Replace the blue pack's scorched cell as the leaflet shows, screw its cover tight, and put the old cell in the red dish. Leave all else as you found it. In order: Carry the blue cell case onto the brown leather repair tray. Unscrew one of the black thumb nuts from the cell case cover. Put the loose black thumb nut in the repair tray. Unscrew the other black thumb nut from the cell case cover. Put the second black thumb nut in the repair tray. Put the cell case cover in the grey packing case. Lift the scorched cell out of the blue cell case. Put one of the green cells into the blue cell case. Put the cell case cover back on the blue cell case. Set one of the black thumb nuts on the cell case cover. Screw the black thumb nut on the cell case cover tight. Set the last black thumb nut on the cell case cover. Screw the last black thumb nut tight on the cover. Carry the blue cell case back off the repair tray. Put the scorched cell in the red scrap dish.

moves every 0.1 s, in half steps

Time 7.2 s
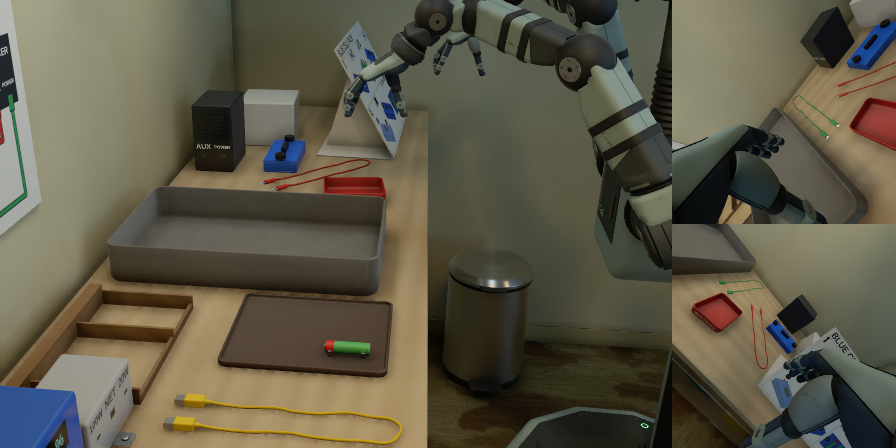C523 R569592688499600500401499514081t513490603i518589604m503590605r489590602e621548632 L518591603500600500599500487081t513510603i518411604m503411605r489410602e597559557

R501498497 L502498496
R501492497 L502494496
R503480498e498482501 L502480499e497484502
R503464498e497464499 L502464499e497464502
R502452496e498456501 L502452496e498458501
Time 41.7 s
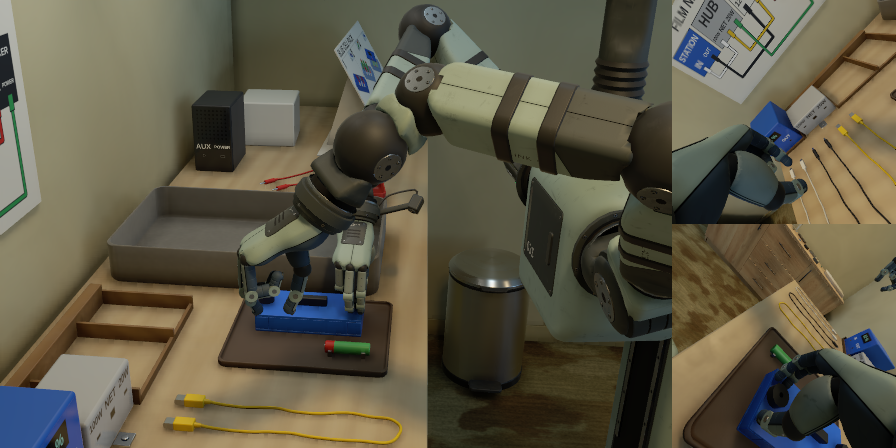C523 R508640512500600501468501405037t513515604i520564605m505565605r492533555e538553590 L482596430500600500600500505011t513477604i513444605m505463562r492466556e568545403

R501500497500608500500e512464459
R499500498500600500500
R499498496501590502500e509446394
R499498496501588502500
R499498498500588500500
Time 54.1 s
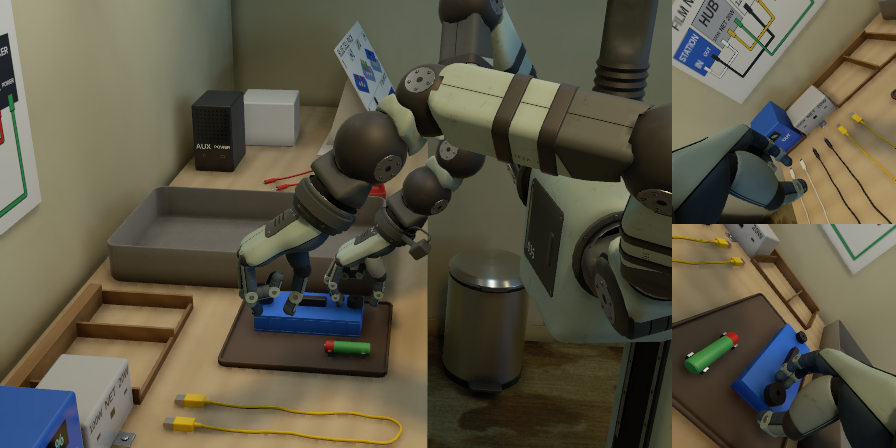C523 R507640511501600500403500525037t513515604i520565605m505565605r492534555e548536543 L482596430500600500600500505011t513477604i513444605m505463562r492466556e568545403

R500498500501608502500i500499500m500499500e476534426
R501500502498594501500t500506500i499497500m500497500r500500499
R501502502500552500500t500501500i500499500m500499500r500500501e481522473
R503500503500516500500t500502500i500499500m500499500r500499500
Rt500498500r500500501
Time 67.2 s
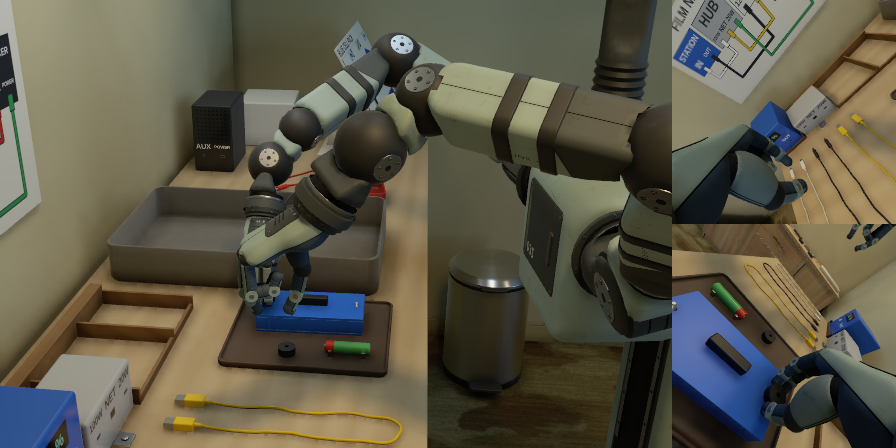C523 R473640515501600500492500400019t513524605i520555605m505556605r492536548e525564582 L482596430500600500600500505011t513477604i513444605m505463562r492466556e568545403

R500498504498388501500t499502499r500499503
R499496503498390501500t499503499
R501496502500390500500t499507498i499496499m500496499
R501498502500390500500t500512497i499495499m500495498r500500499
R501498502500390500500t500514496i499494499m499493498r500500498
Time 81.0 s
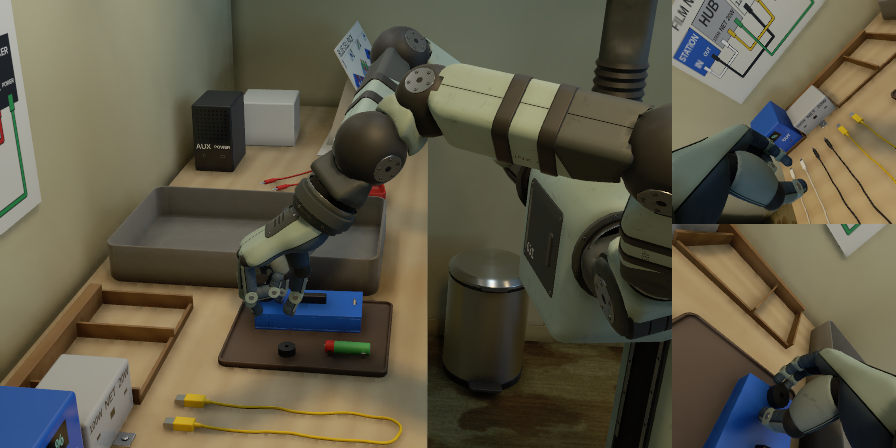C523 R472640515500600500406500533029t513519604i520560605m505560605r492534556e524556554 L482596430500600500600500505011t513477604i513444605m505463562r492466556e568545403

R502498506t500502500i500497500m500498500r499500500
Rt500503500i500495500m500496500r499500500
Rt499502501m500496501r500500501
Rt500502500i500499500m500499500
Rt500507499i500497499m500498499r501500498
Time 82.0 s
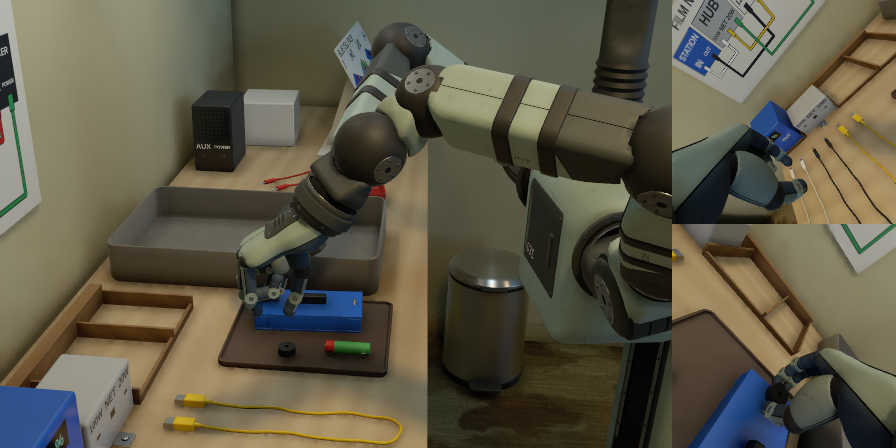C523 R472640515501600501400501509018t514524604i520555605m505555605r492534552e525556559 L482596430500600500600500505011t513477604i513444605m505463562r492466556e568545403

R502500506498392501500t500512497r500500498e510520627
R501500504497388499500r500500498
R501500502497386499500
R503498501498386501500m500495498r500500498
R503498501496386501500
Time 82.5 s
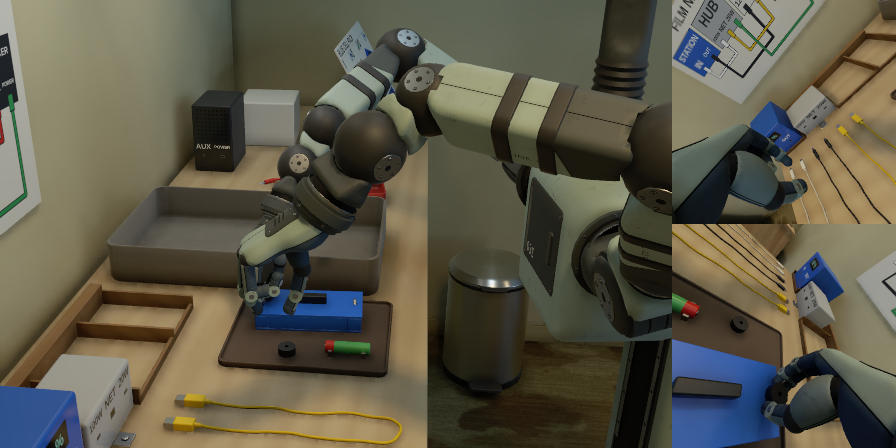C523 R472640516500600501443501418018t514524604i520555605m505555605r492534549e527562585 L482596430500600500600500505011t513477604i513444605m505463562r492466556e568545403

R501498502496388501500
R501498502498388501500r500501499
R501498502498388501500
R500498500498390501500
R500496500500390500500t499512496r499501499
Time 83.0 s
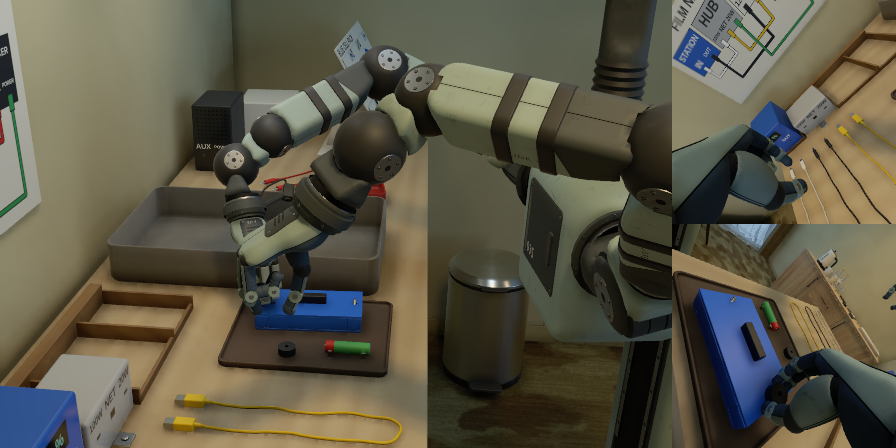C523 R472640516499600500545500410018t514524604i520555605m505555605r492535548e520567573 L482596430500600500600500505011t513477604i513444605m505463562r492466556e568545403

R503496501500390500500
R503498501500390500500
R503498501500388500500
R504496500502396499500t500509498i499495499m500496499
R504496500502434499500t500503500i500498500m500499500e496534439
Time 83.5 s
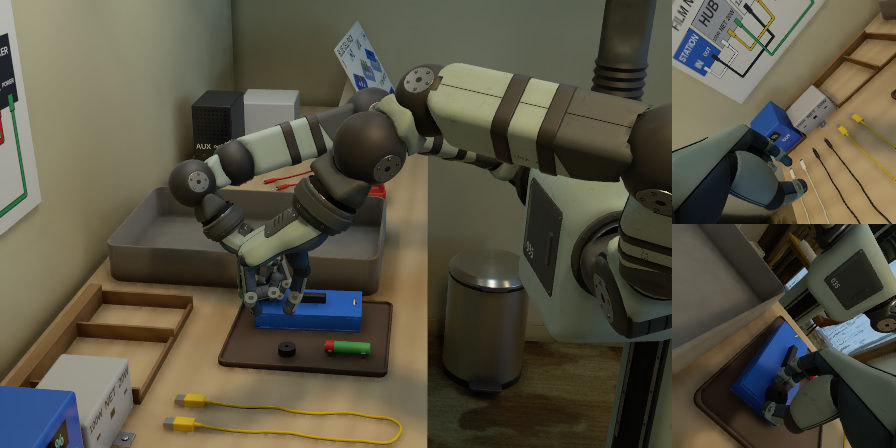C523 R472640516500600500599500489019t513524604i520556605m505556605r491536547e514578546 L482596430500600500600500505011t513477604i513444605m505463562r492466556e569545403

R504498500502480499500t500499500i500501500m500501500
R505498502500540500500
R504500505500590500500i500501500
R504498505500610500500t500500499i500501500m500501500
R503498503500612500500t500497500i500503500m500503500
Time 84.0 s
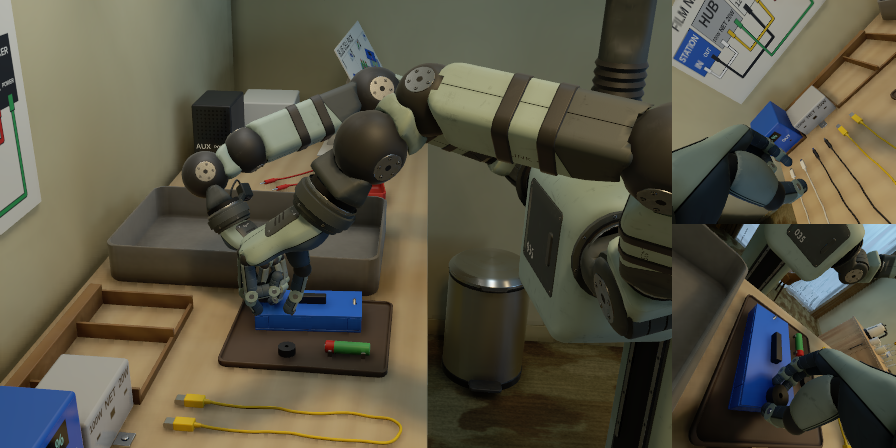C523 R472640516500600500575500434023t513523604i520557605m506559605r491536547e515572556 L482596430500600500600500505011t513477604i513444605m505463562r492466556e569545403

R503500501500612500500t500492500i500507500m500507499r500499502
R503500501500610500500t500492501m500507500r500499504
R503498501501610502500i500505500m500504500r500499504
R503498501501612502500r500499505e534494583
R504498499501612502500r501499504
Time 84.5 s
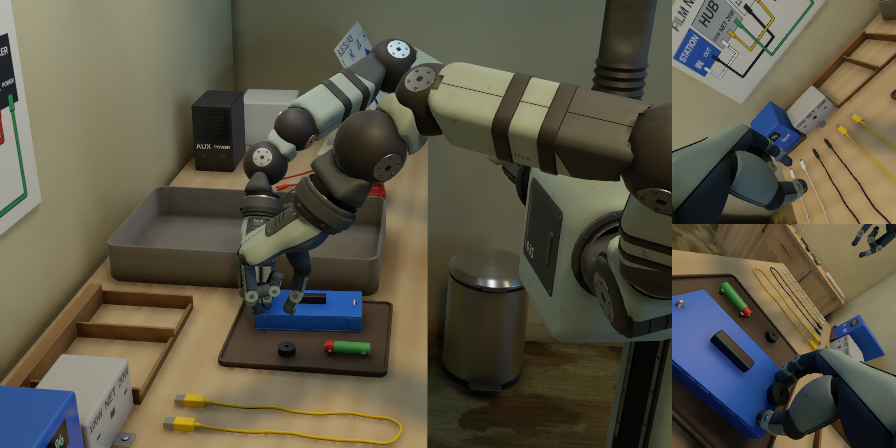C523 R472640516500600501478501403038t513514605i520564605m506565605r491534553e524566583 L482596430500600500600500505011t513477604i513444605m505463562r492466556e569545403

R502500499501612502500r501499504
R499500498500612500500
R500500500500612500500r500500501e498474462
R502500499503610501500
R500500500503610501500t500502500i500499500m500499500
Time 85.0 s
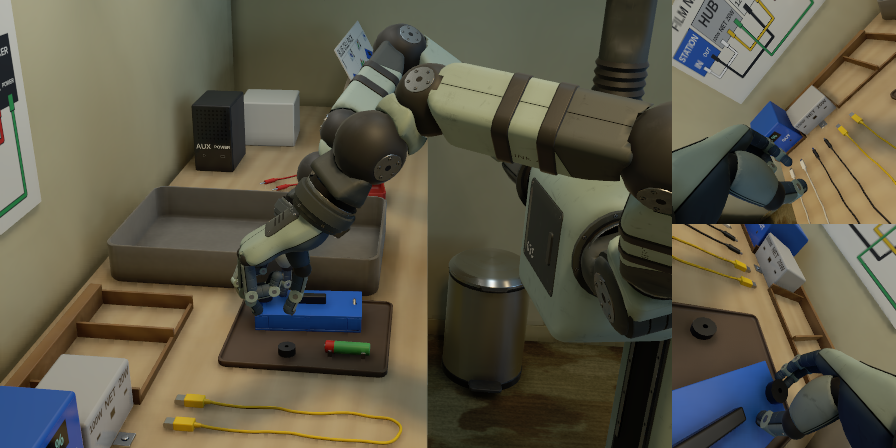C523 R473640516501600500404501471038t513514605i520564605m506565605r492533555e527560579 L482596430500600500600500505011t513477604i513444605m505463562r492466556e568545403

R499498498501610502500m499500500
R501498497501606502500t500507499i500497500m500498500r500500499e482496374
R502498499501570502500t501512498i499495499m500495499r500500498
R502500499500528500500t500501500i500499500m500499500r500500501
Rm500499500r500500501
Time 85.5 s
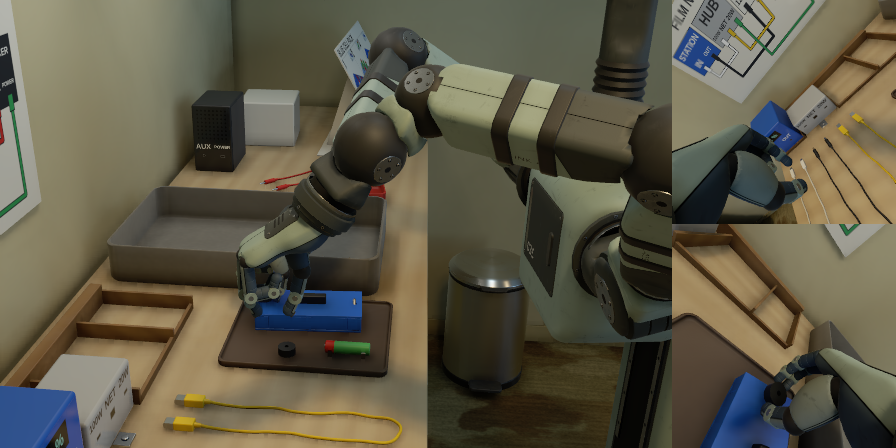C523 R472640515500600500406500533027t513521604i520561605m505562605r492533555e524557555 L482596430500600500600500505011t513477604i513444605m505463562r492466556e568545403

R503500503502500499500t499494501
hold
Rt500501500i500499500
R499498498i500500501
R499498498t500506499i500498500m500498500r500500499
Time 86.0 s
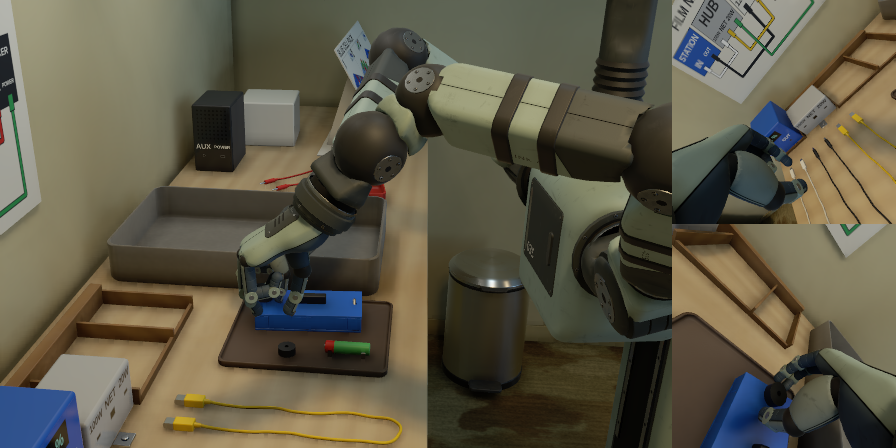C523 R472640515500600501406500533030t513519605i520562606m505562605r492534555e524557554 L482596430500600500600500505011t513477604i513444605m505463562r492466556e568545403

Rt500501500i500499500m500500501r500501500
Rt500504500i500496499m500497500
Rt500503500i500495500m500496500r500500501
Ri500495500m500495500
Rt500499500i500501500m500499500
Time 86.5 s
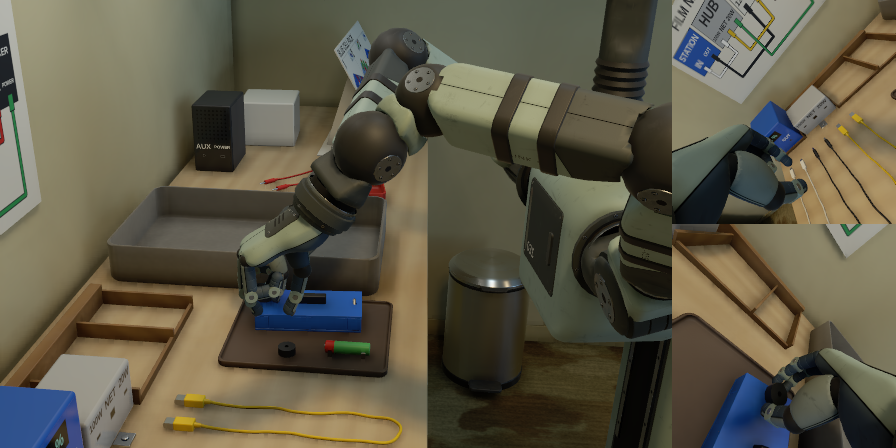C523 R472640515500600501406500533022t513522604i520557605m505557605r492534556e524557554 L482596430500600500600500505011t513477604i513444605m505463562r492466556e568545403

Rt500505499i500499499m500499499r500500499
Rt501509498i499497499m500497499r500500497
R503498501500494500500t501508498
R501500502500456500500t500506499
R501500502497414499500t500506499m500497499r500500498
R504500505497394499500t500508498i500496499m500497499r500500498
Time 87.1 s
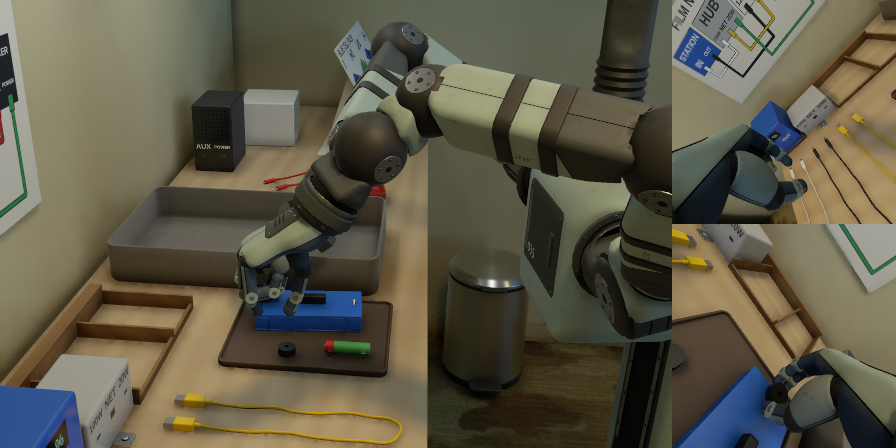C523 R472640515501600501400501490019t514525604i519557605m505557605r492534552e525556565 L482596430500600500600500505011t513477604i513444605m505463562r492466556e568545403

R504500505497388499500t500509497m500496498r500500498e512534622
R503500503498386501500t499510497i500494499m500495498r500500498
R501498502498386501500t499511497m500494498r500500498
R503498501498386501500r500500498
R503498501497386499500i499493498r500500498
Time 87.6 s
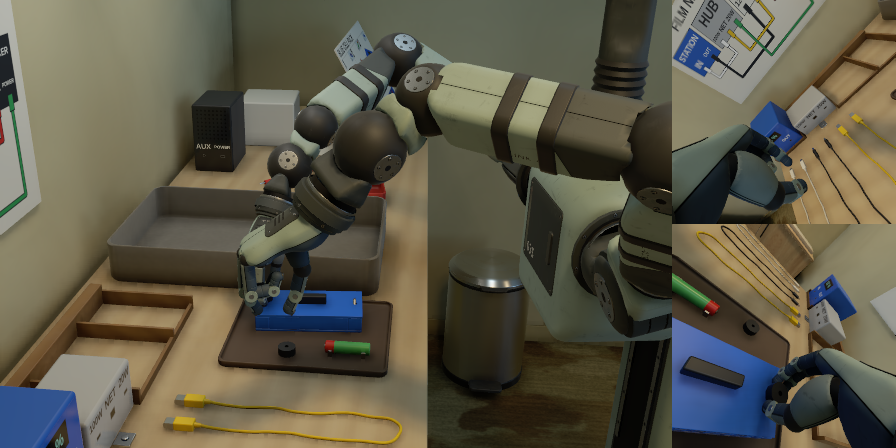C523 R472640515500600501461501408018t513526604i520556605m505557605r492534549e527565586 L482596430500600500600500505011t513477604i513444605m505463562r492466556e568545403

R501498502497388499500t500512496m500493498r500501498
R501498502498388501500
R501498502498388501500
R501498502497390499500
R503496501500390500500r500501499
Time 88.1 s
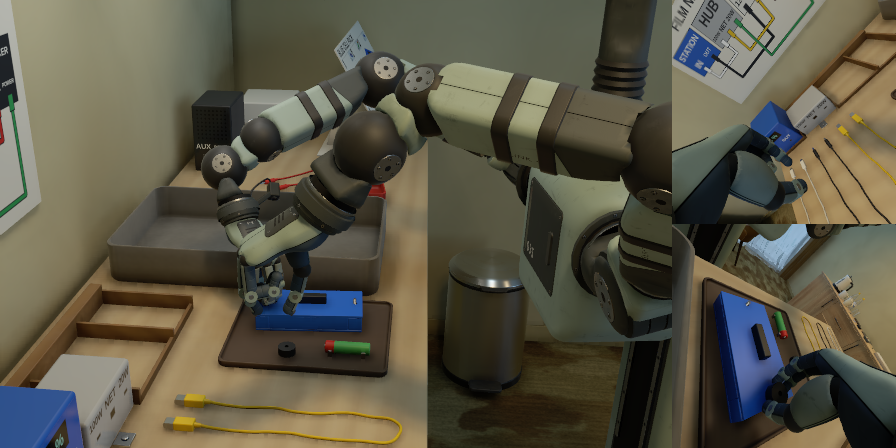C523 R472640516500600499561500421018t513526604i520556605m506556605r492535548e518569567 L482596430500600500600500505011t513477604i513444605m505463562r492466556e569545403

R503496501500388500500
R503496501500388500500
R503498501500394500500t500510497i499495499m500495498
R503498501502430499500t500504499i500498499m500498499
Rt500499500i500501500m500501500
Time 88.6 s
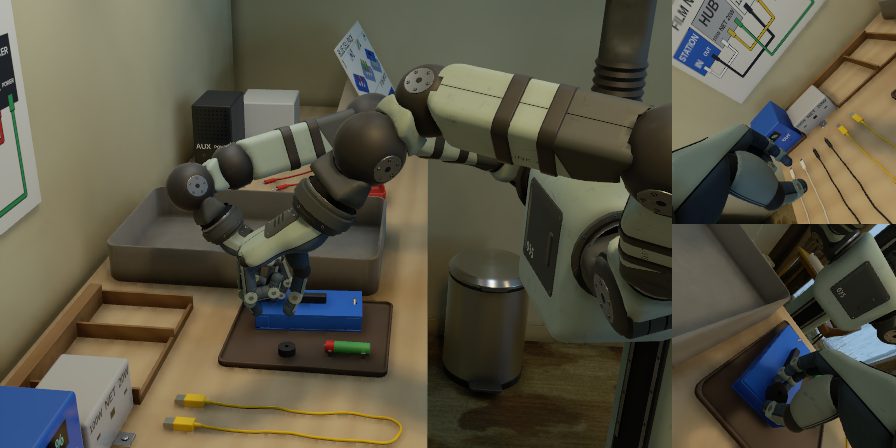C523 R472640515500600500600500495019t513525604i520556605m506557605r492536547e514579543 L482596430500600500600500505011t513477604i513444605m505463562r492466556e569545403

R506498504500534500500
R506498504500586500500t500499500i500501500m500501500
R506498504500608500500m500501500
R505498502500612500500t500498500i500503500m500503500
R504500500500614500500t500493500i500506500m500506500r500499502
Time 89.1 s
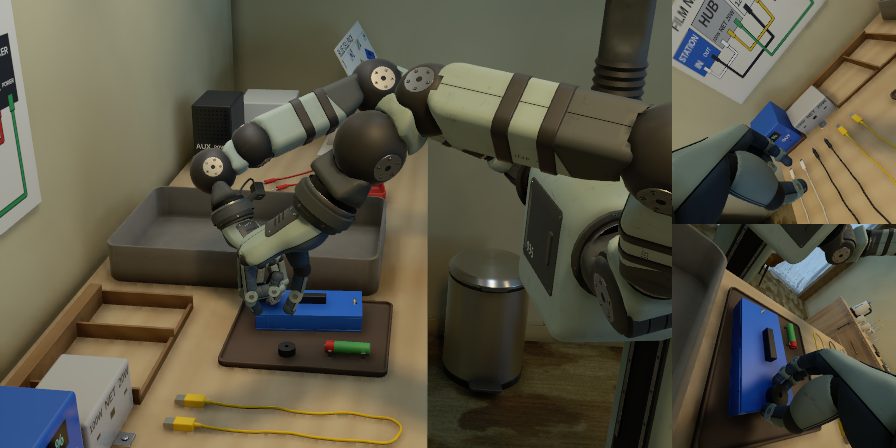C523 R472640516500600500562500421024t513522604i520559605m506560605r492536547e516570561 L482596430500600500600500505011t513477604i513444605m505463562r492466556e569545403

R504500499500612500500t500491500i500507500m500506500r500499504e528486613
R503498501501610502500t500493500r500499504
R501498504501612502500r500499505
R502498499501612502500r500499505
R501500497500612500500
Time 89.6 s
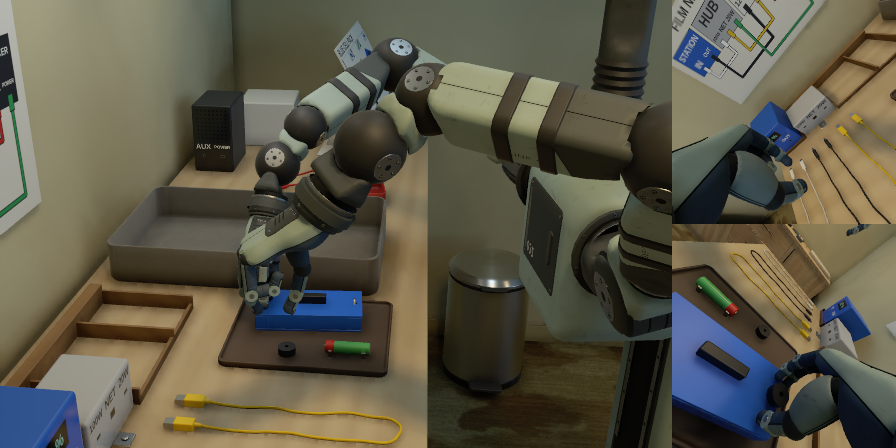C523 R473640516500600501460501408038t513514604i520565605m506565605r492534554e525567586 L482596430500600500600500505011t513477604i513444605m505463562r492466556e569545403

R501500497500612500500
R499500498501614502500e499474464
R499498498503612501500
R499498498503610501500t500501500m500499500
R499498498503610501500
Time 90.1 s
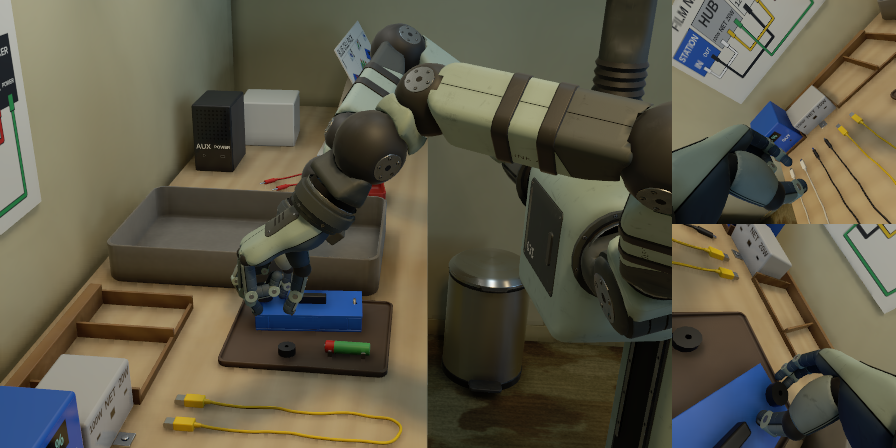C523 R473640515501600500401501489037t513515604i520565605m506565605r492534555e525559573 L482596430500600500600500505011t513477604i513444605m505463562r492466556e568545403

R500498500501608502500t500505500i499498500m500498500
R502498499501576502500t500501500i499500500m500499500
R502498499t500501500i500497500m500498500
R501500502500506500500t500504499i500498500m500498499
Rt500499500i500500501m500499500
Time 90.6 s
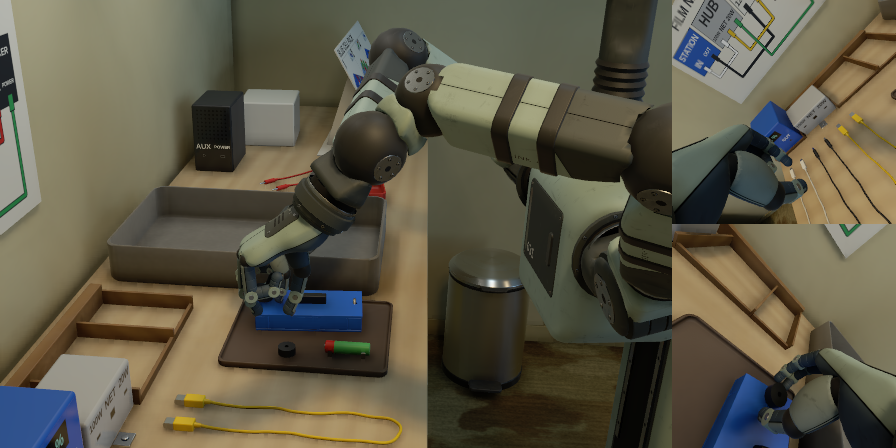C523 R472640515500600500406500533031t513518604i520562605m506562605r492534555e524557555 L482596430500600500600500505011t513477604i513444605m505463562r492466556e568545403

Rt500499500i500501500
Rt500499501i500499500
Rt500504501i500495500m500496501
Rt500504500m500495500
Rt500505500i500495500m500495500
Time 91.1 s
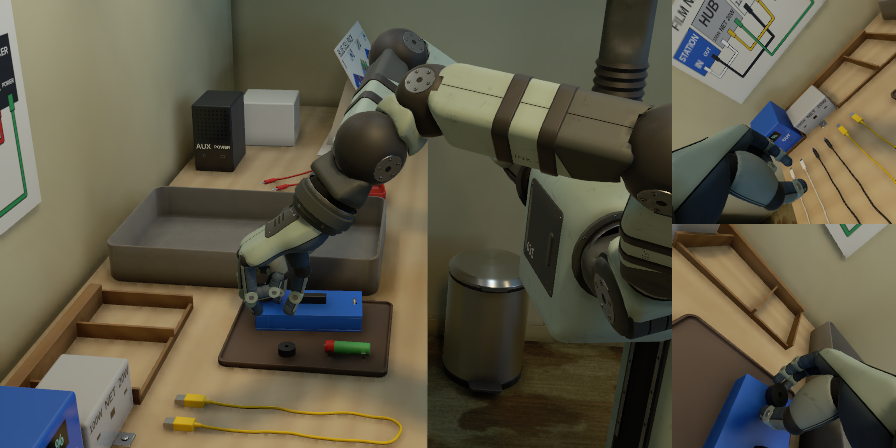C523 R472640515500600500406500533026t513520605i520559606m506558605r492534555e524557554 L482596430500600500600500505011t513477604i513444605m505463562r492466556e568545403

Rt500502500i500499500m500499500
Rt500506499i500497499m500498499
Rt500510497i500496499m500495498r500500498
Rt501514496i499493499m499493498
R503498503500498500500i499494499r500500497
R501498504500464500500m500493498
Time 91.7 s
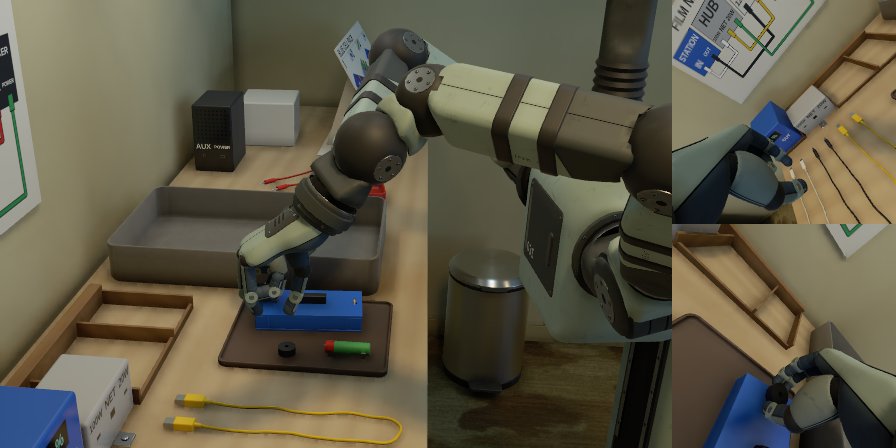C523 R472640515500600500405500532019t513525604i520556605m505556605r492534553e524557555 L482596430500600500600500505011t513477604i513444605m505463562r492466556e568545403

R501498504500420500500t501512497i499493498r500500498
R503498503497398499500r500500498
R503498503497392499500r500500498
R503498503498392501500
R503498501498392501500t498512496r500500498
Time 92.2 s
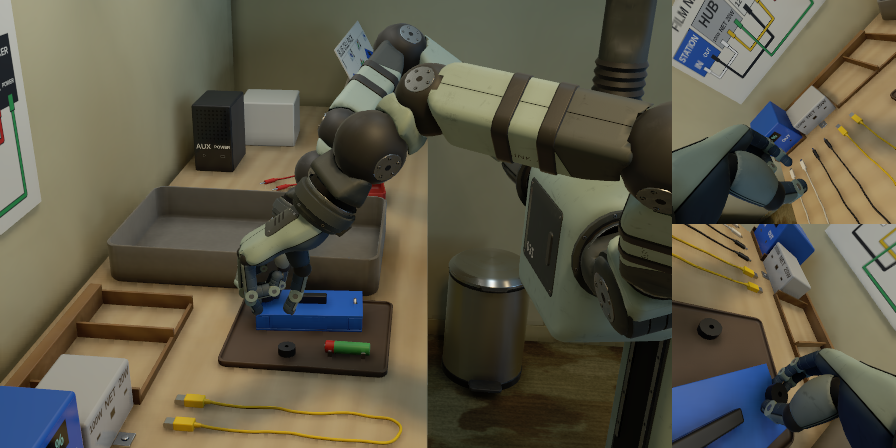C523 R473640515500600501416501446018t515525604i520555605m506556605r492534550e527560582 L482596430500600500600500505011t513477604i513444605m505463562r492466556e568545403

R501498502498392501500
R501496502497392499500t498511497i500495499r500501498e484532508
R501496502497392499500
R501496502498392501500
R501496502498392501500t498510497r499501499
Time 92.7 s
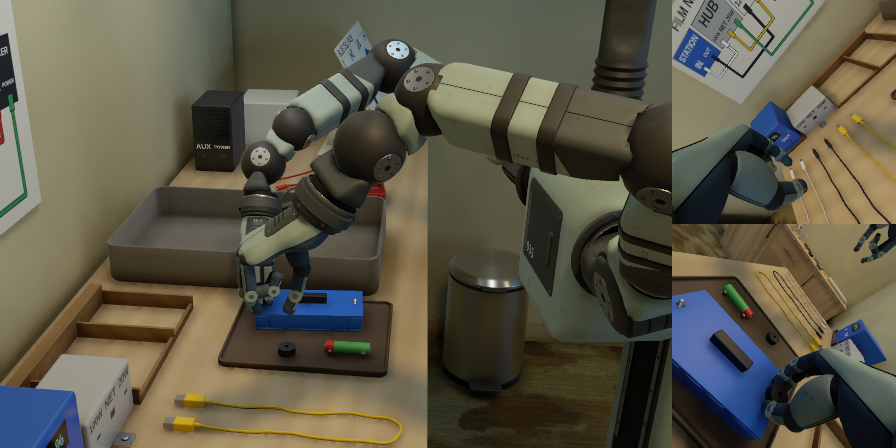C523 R472640516500600500502500400018t514525604i520555605m506556605r492535548e523567581 L482596430500600500600500505011t513477604i513444605m505463562r492466556e568545403

R500494500498394501500t498509497m500495498
R501496502500394500500t498508498i499497499r500501499
R503496501500394500500t498507498m500496499
R503498501500394500500t499508498m499495499r500501500
R503498501500394500500t500510497i499497499m499494498
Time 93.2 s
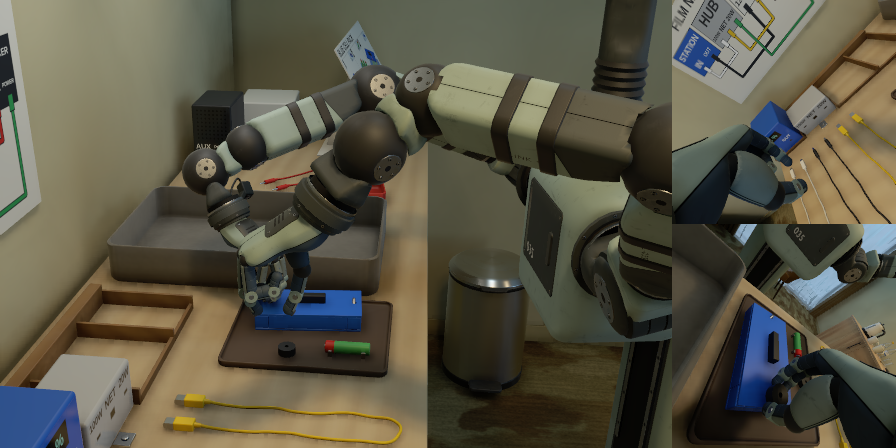C523 R472639516499600499587500450019t512524604i520555605m506557605r492536547e515573554 L482596430500600500600500505011t513477604i513444605m505463562r492466556e569545403

R503498501502394499500i499496499
R503498501502398499500m500494498
R504496500502432499500t501511497i500495499m500493498
R505494502500474500500t501512497
R504494505
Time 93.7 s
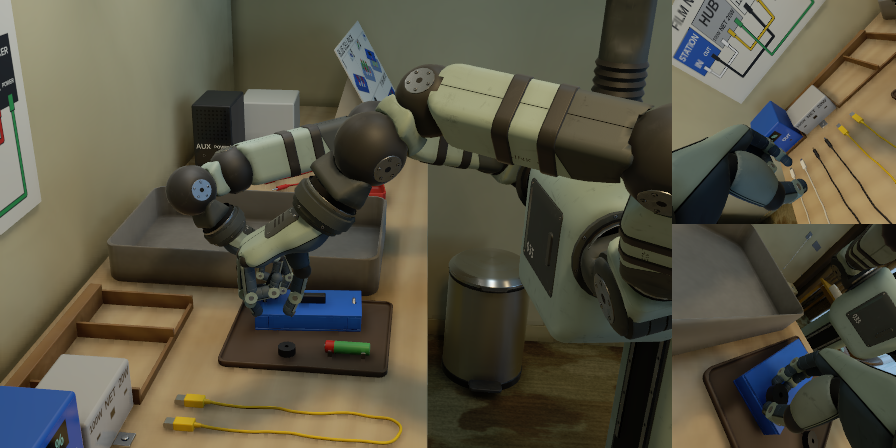C523 R472639515500600500598500520018t512525604i520555605m505556605r491536547e515581539 L482596430500600500600500505011t513477604i513444605m505463562r492466556e569545403

Rt501511497
R503500501t501509498i499496499m500494498
Rt501507498i499497499m500495498
R503498501t500505498i499498499m501496498
R503484501500502500500t500505499
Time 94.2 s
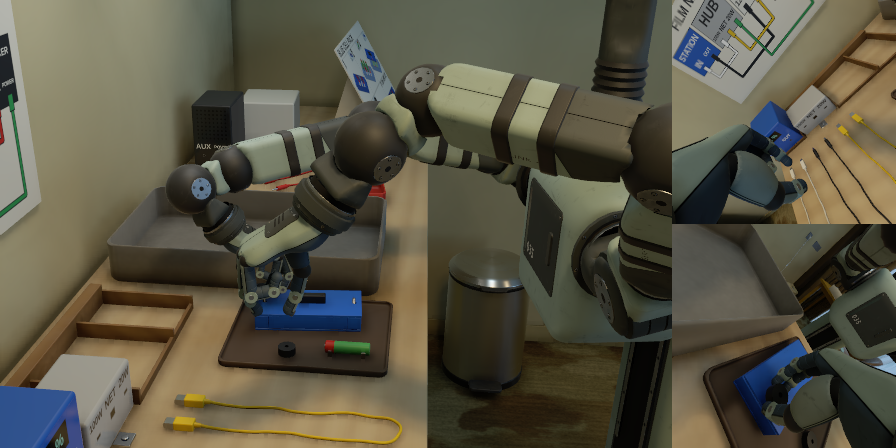C523 R472638515500600499598500520019t513524604i520555605m505556605r491536547e514581539 L482596430500600500600500505011t513477604i513444605m505463562r492466556e569545403

R504466499500506500500r500499501
R501460487500524500500t501511497i499496499m500494498
R499464470500544500500t501514496i499495499m499493498
R497476454500564500500
R496490444500580500500r500501499
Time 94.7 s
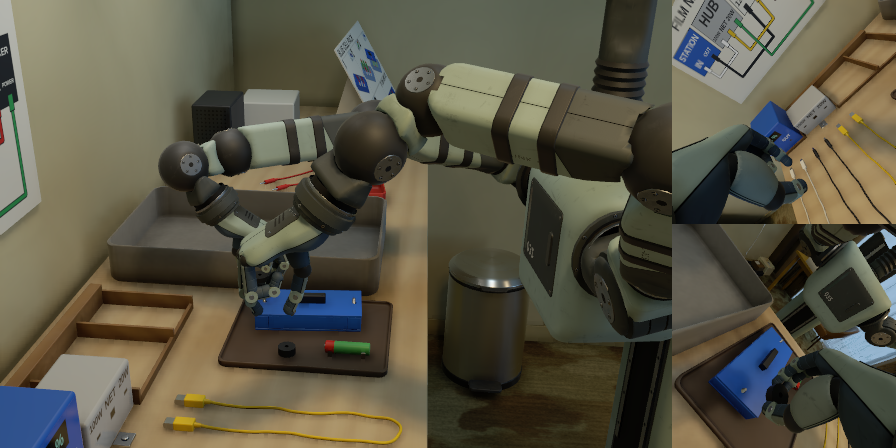C523 R471630508500600500599500488018t513525604i520555605m505556605r491535548e515581538 L482596430500600500600500505011t513477604i513444605m505463562r492466556e569545403

R494498440500588500500e503488503
R494498440500588500500t501512497e506474510
R494498440500588500500t501511497e504472522
R494502440500588500500
R494516445501580502500t500510497m500494498
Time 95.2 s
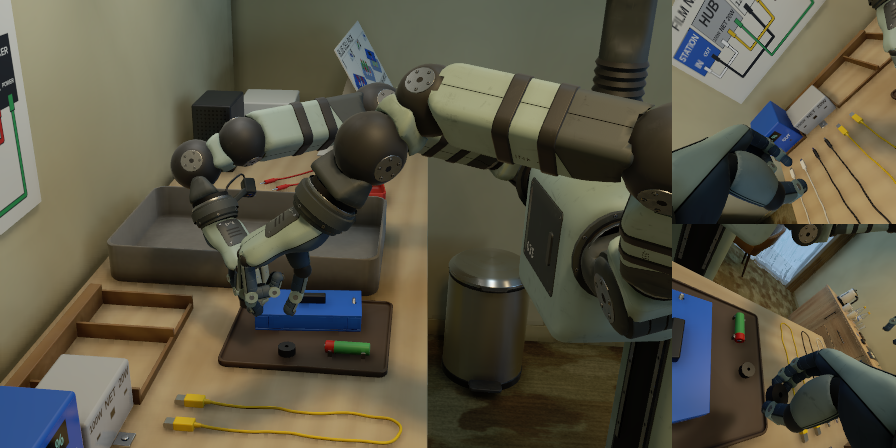C523 R468630491501600500556500417018t513525604i520555605m505556605r491536547e516575543 L482596430500600500600500505011t513477604i513444605m505463562r492466556e569545403

R495534453501570502500t500509498i499496499
R497554469500548500500t500508498
R499568485498524501500
R500564496498510501500i500497499m500495498
R502546499t500507498m500496498
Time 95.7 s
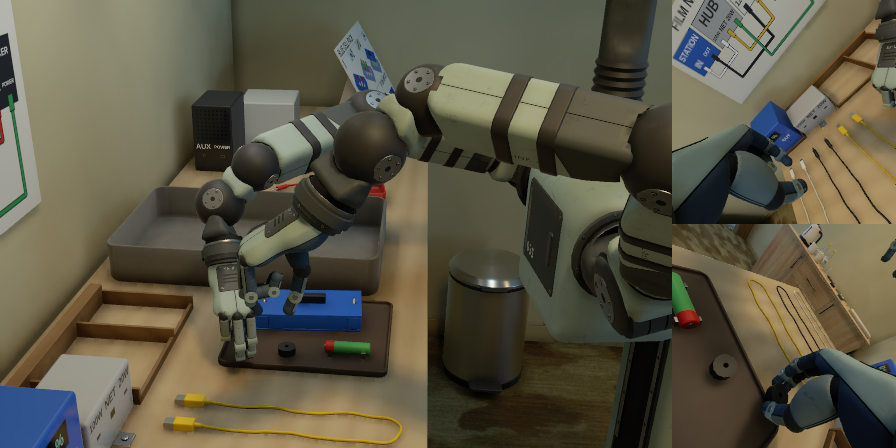C523 R467645483501600500521500402018t513524604i519555605m505556605r491536547e513581550 L482596430500600500600500505011t513477604i513444605m505463562r492466556e568545403

R503524501t500503500i500499500m500498500
Rt500499500i499500500m500500501
Ri500501500m500501501
Ri500502500m500501500
Rt500499500m500502500
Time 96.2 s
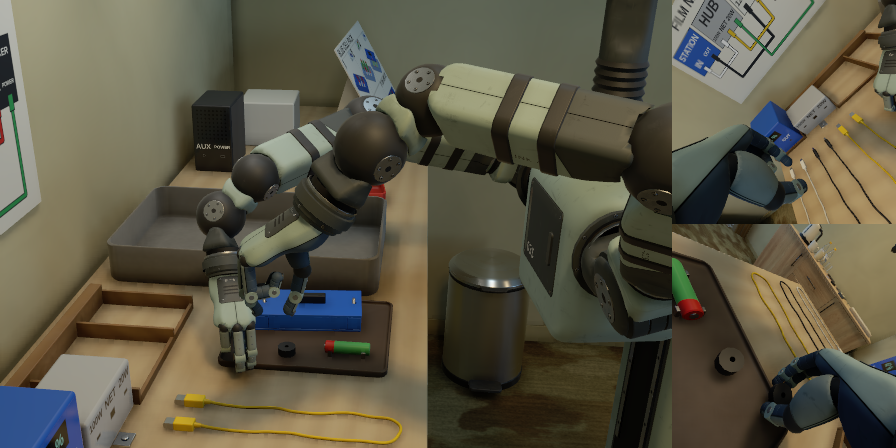C523 R467648483501600500521500402020t514523604i519556605m505556606r491536547e512582550 L482596430500600500600500505011t513477604i513444605m505463562r492466556e568545403

Rt499497500i500503500m500503500
Rt499495500i500503500m500504500
Rt499494500
R503500503t499494500
R503498503
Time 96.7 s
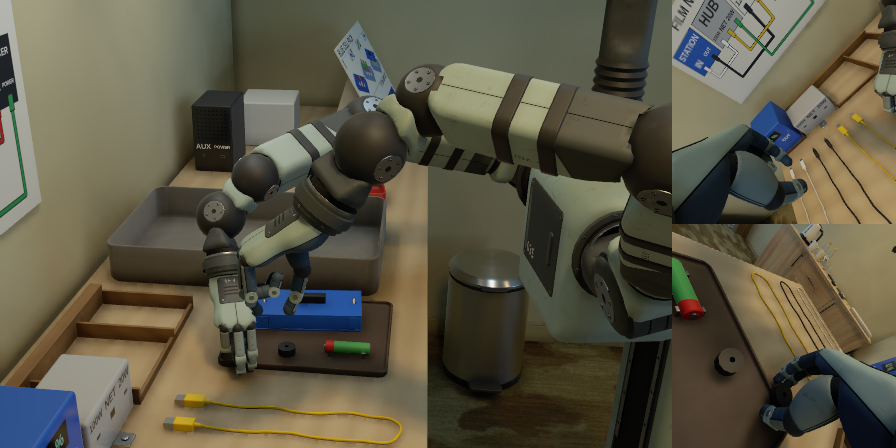C523 R467648483501600500521500402027t513520604i520559605m505561606r491536547e512582550 L482596430500600500600500505011t513477604i513444605m505463562r492466556e569545403

R501488504t500496500
R501474502
R503462501t501500500r500499503
R504456500t500501500i500501500r500499504
R503470503r500499504
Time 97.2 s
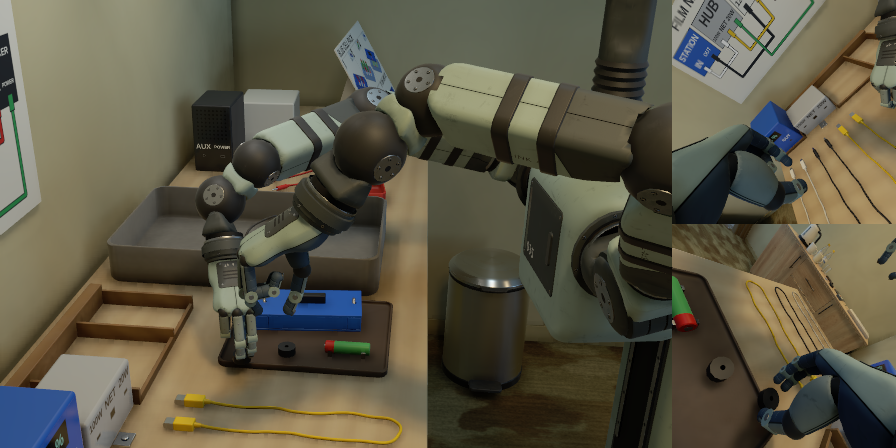C523 R467641483501600500521500402031t513517604i520559605m505561606r491536549e513578550 L482596430500600500600500505011t513477604i513444605m505463562r492466556e569545403

R503488501r500499505
hold
Rr500499504
R503498503
hold
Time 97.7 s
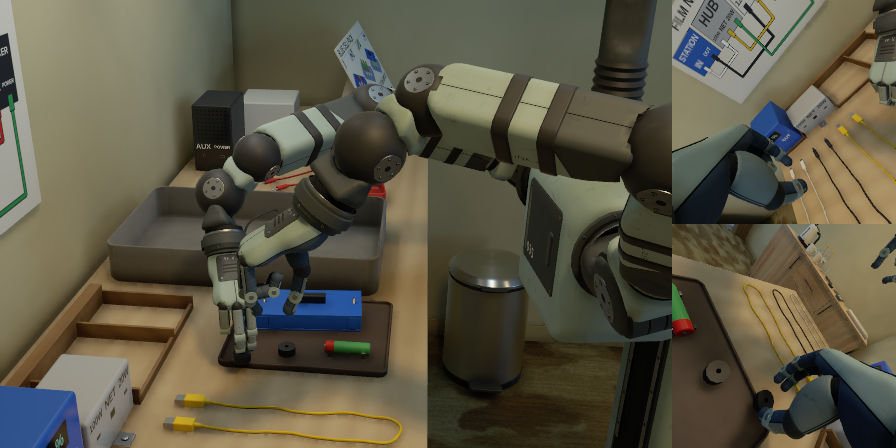C523 R467639483501600500521500402031t513517604i520560605m505561606r491534555e514578550 L482596430500600500600500505011t513477604i513444605m505463562r492466556e569545403

R501502502t500498500i500503500m500503499
R497514499501500502500
R499522498m500502500
R500522500
R500518500t500502500i500498500m500498500
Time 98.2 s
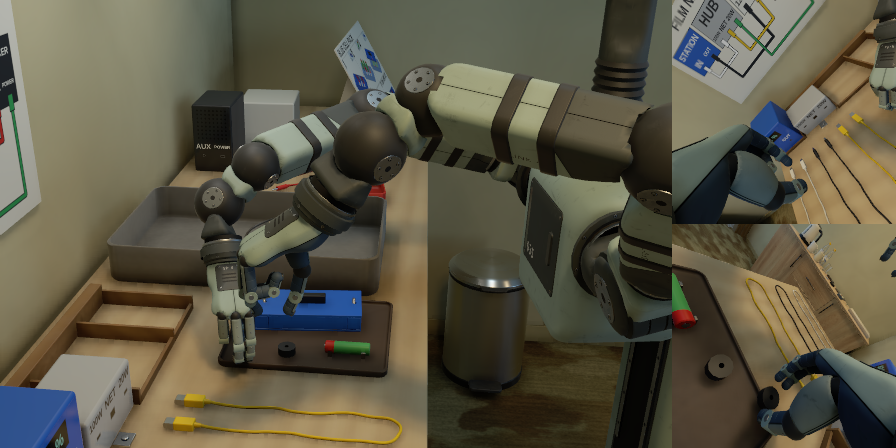C523 R467643483500600501521501402035t513516604i520563605m505564605r491534555e513580549 L482596430500600500600500505011t513477604i513444605m505463562r492466556e569545403

R503514501499500503500t500504500i500499500m500499500
R503510501t500500501i501500500
Rt500502500i500498500m500497500
Rt500504500i500496500m500495500
Rt500505500
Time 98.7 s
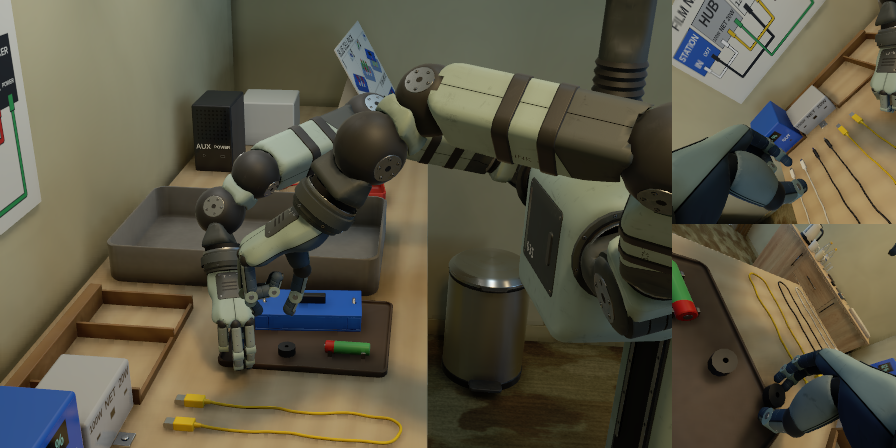C523 R466646482499600500521500402029t513519604i520560605m505560605r491534555e513581549 L482596430500600500600500505011t513477604i513444605m505463562r492466556e569545403

Rt500504500i500496500m500495500
Rt500503500i500496500
Rt500503499i500499500m500498499
Rt501509498i500497500m500497499r500500498
Rt501512497i499496499m500495498
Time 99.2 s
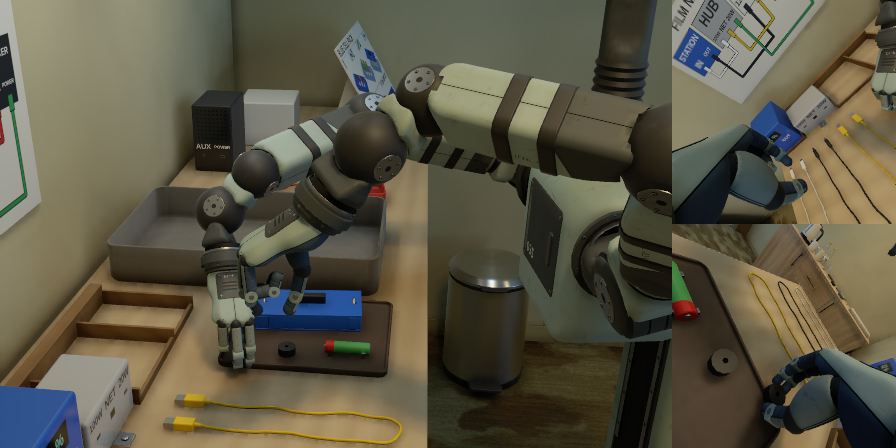C523 R466646482499600500521500402020t513523604i520557605m505556605r491534555e513581549 L482596430500600500600500505011t513477604i513444605m505463562r492466556e569545403

Ri499495498r500500497
Rt500510497i499494498m500493498
R503492503t500510497r500500498
R503490503t500511497r500500498
Rr500500498
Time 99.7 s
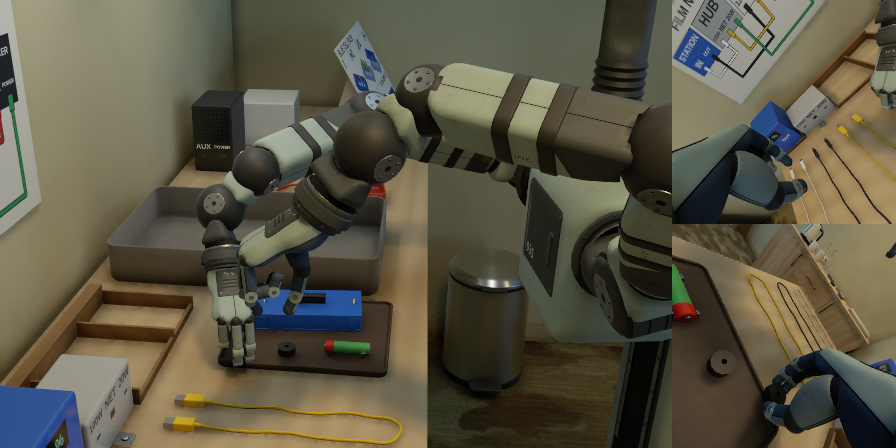C523 R467645482499600500521500402018t513524604i520556605m505555605r491534552e513580549 L482596430500600500600500505011t513477604i513444605m505463562r492466556e569545403

Rr500500498
R501498502t501512497i499494499r500501498
Rr500501498
hold
Rr500501498
